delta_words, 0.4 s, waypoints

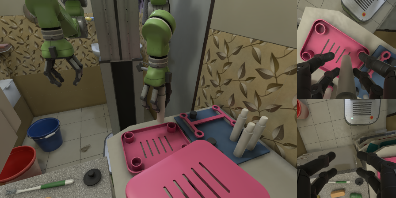R -303 255 521, 0 100 0, 98 0 18, 39, tips 18 -28 147, 18 27 146, -18 27 146, -18 -27 146. L 30 323 460, 1 100 0, 66 -1 76, 46, tips 18 31 146, 18 -31 146, -18 -19 150, -18 19 150. Base. Camera 487, 0 55 84, 100 1 0

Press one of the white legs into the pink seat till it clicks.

R right 0 tipaway 0 open 1t500500500i500501500m500501500r500499500 L left 106 down 28 near 15 cw 9 open 1t500499500i500500500m500517495r500483495
